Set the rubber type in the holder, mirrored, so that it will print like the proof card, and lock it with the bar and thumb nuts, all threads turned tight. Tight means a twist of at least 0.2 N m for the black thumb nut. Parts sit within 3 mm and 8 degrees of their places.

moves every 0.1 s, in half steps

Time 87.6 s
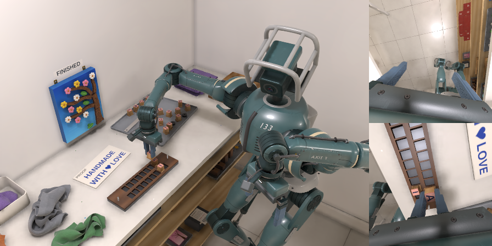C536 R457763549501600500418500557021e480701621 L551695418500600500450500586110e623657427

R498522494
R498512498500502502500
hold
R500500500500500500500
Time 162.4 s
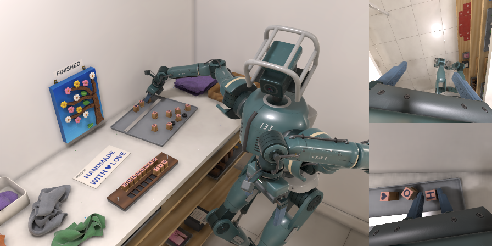C536 R438778689453586519537500593032e535714659 L551695418500600500450500586110e623657426

R500500500500500500480
hold
hold
hold
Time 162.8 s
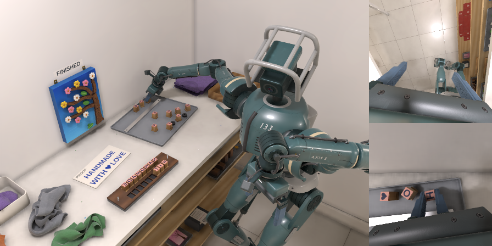C536 R438778689453586519537500593021e535714659 L551695418500600500450500586110e623657426

hold
hold
R500482500
R500460500
R502440496e512498502
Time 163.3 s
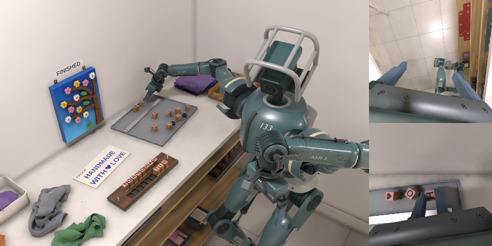C536 R438772689453586519537500593021e535713659 L551695418500600500450500586110e623657426

R504432486500498500500
R505438458500494500500
R509454424500488498500
R512470392500478500500e530502503
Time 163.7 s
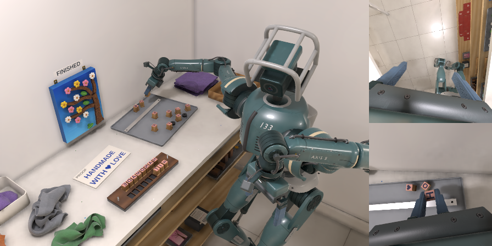C536 R439760677453587516531500595021e540712660 L551695418500600500450500586110e623657426

R516484371500470500500e530502503
R515492361498464500500e520502501
R515498357498462498500e508504500
R515498355498460500500e502500500
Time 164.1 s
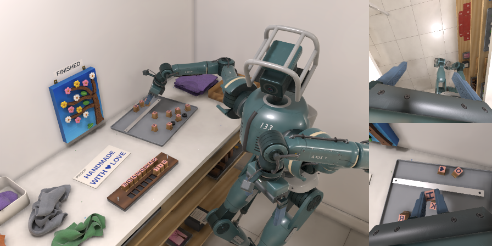C536 R443759648450586504506499600021e544713660 L551694418500600500450500586110e623657426

R517502357500460500500e494498500
R519500357500460500500e482500499
R517500357498460498500
R517498357498460498500
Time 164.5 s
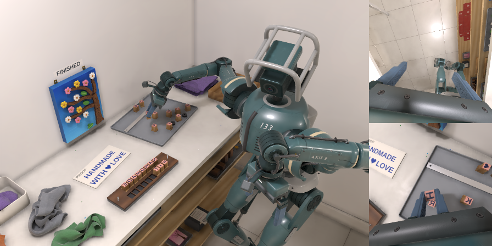C536 R447759618451587489477500597021e541712660 L551695418500600500450500586110e623657426

R519498359498462500500
R519498357500462500500e438498490
R519498359500462500500
R519498357500462500500
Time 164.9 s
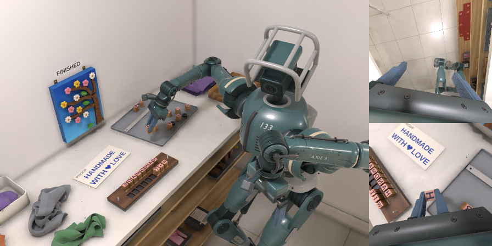C536 R451758588456587476451499587021e528710658 L551695418500600500450500586110e623657426

R521498359498462500500
R519498361498462500500
R519498361500460500500
R521500359500462500500
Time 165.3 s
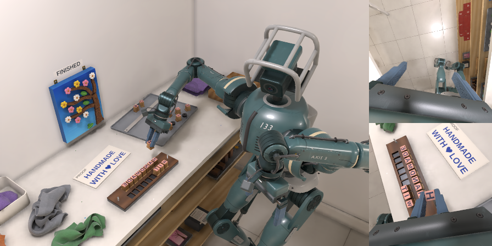C536 R455758562463587466431499573021e507707649 L551695418500600500450500586110e623657426

R521504363500466500500
R518518381500474500500
R515530403498484500500e434494428
R508536442498492500500
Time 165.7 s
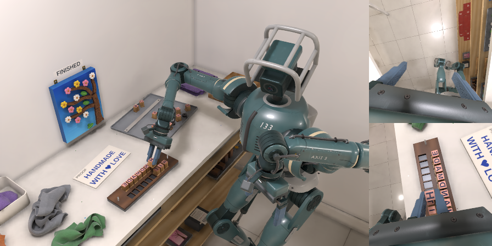C536 R459762535471587459418500557021e488705632 L551694418500600500450500586110e623657426

R503532476
R502522494
R500510498
R498504500
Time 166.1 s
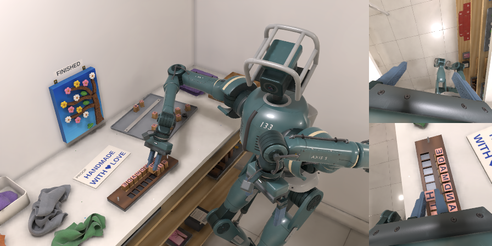C536 R460766533471587459418500557021e485706629 L551695418500600500450500586110e623656426

hold
hold
hold
R500512500
R500526500
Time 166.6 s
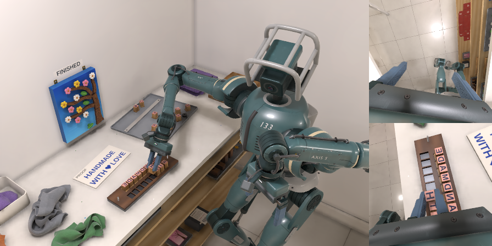C536 R460768533471587459418500557021e485706629 L551695418500600500450500586110e623656426

R500534500
R500532500
R502526500
R502518500
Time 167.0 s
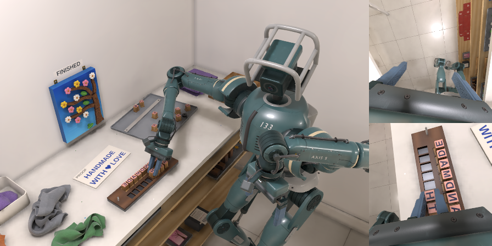C536 R460774533471587459418500557021e484708628 L551695418500600500450500586110e623656426

R502514498
R502514500
hold
R502504500
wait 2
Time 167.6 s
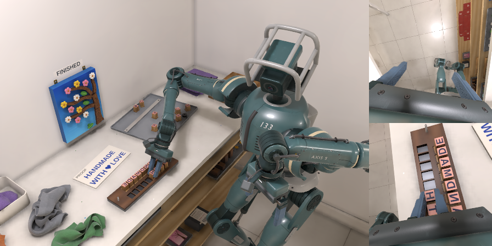C536 R460776533471586459418500557021e484709628 L551695418500600500450500586110e623656426

R502502500500500498512
hold
hold
hold
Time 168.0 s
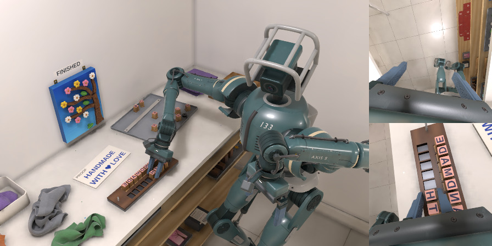C536 R460776533472587459418500557033e484709628 L551695418500600500450500586110e623656426

R500490500
R500474500
R498458506
R497448518502498500500
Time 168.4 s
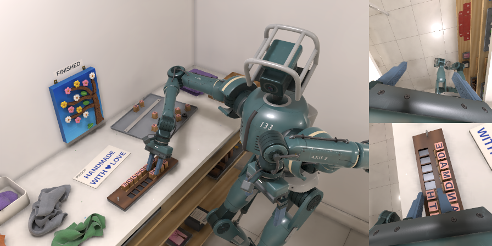C536 R460770534472587459418500557033e485708629 L551695418500600500450500586110e623656426

R489450544504490498500
R481458577508480496500
R475472603512470494500
R474486619516458491500
